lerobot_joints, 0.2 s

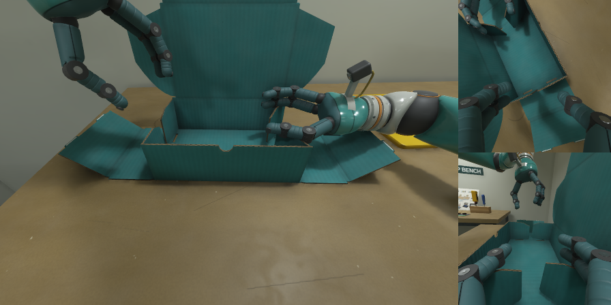R joints 35 39 -29 78 136 -62 -12, 477 -78 88, 7 100 -3, 99 -7 11, 70, tips 0 -43 145, 12 43 147, -12 46 146. L joints 79 65 -64 109 95 -69 26, 458 132 148, 6 -35 -93, -83 50 -25, 70, tips 0 43 145, 12 -42 147, -12 -45 147. Torso joints 473. Base. Head 0 40. Camera 191 1 235, 77 0 -64, 0 -100 0
{"right_j1.pos": 35.2, "right_j2.pos": 38.7, "right_j3.pos": -29.0, "right_j4.pos": 77.7, "right_j5.pos": 136.0, "right_j6.pos": -62.0, "right_j7.pos": -11.7, "right_grip.pos": 56, "right_thumb_x.pos": 0.0, "right_thumb_y.pos": -43.2, "right_thumb_z.pos": 145.2, "right_index_x.pos": 11.5, "right_index_y.pos": 42.8, "right_index_z.pos": 146.6, "right_middle_x.pos": -11.5, "right_middle_y.pos": 45.9, "right_middle_z.pos": 146.5, "left_j1.pos": 79.4, "left_j2.pos": 65.1, "left_j3.pos": -64.3, "left_j4.pos": 108.8, "left_j5.pos": 95.5, "left_j6.pos": -69.2, "left_j7.pos": 26.2, "left_grip.pos": 55, "left_thumb_x.pos": 0.0, "left_thumb_y.pos": 43.3, "left_thumb_z.pos": 145.4, "left_index_x.pos": 11.5, "left_index_y.pos": -42.2, "left_index_z.pos": 146.7, "left_middle_x.pos": -11.5, "left_middle_y.pos": -44.7, "left_middle_z.pos": 146.9, "t1.pos": 473.3, "forward.pos": 0.0, "left.pos": 0.0, "turn_left.pos": 0.0, "pan.pos": 0.0, "tilt.pos": 40.1}

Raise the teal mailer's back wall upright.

{"right_j1.pos": 34.6, "right_j2.pos": 37.6, "right_j3.pos": -29.0, "right_j4.pos": 75.5, "right_j5.pos": 136.4, "right_j6.pos": -63.3, "right_j7.pos": -13.2, "right_grip.pos": 47, "right_thumb_x.pos": 0.0, "right_thumb_y.pos": -38.2, "right_thumb_z.pos": 145.2, "right_index_x.pos": 11.5, "right_index_y.pos": 38.8, "right_index_z.pos": 146.6, "right_middle_x.pos": -11.5, "right_middle_y.pos": 38.4, "right_middle_z.pos": 146.6, "left_j1.pos": 75.1, "left_j2.pos": 70.8, "left_j3.pos": -60.4, "left_j4.pos": 103.9, "left_j5.pos": 101.6, "left_j6.pos": -70.5, "left_j7.pos": -5.1, "left_grip.pos": 53, "left_thumb_x.pos": 0.0, "left_thumb_y.pos": 41.6, "left_thumb_z.pos": 145.6, "left_index_x.pos": 11.5, "left_index_y.pos": -40.4, "left_index_z.pos": 146.5, "left_middle_x.pos": -11.5, "left_middle_y.pos": -44.7, "left_middle_z.pos": 146.9, "t1.pos": 472.2, "forward.pos": 0.0, "left.pos": -0.1, "turn_left.pos": 0.0, "pan.pos": -0.1, "tilt.pos": 40.1}
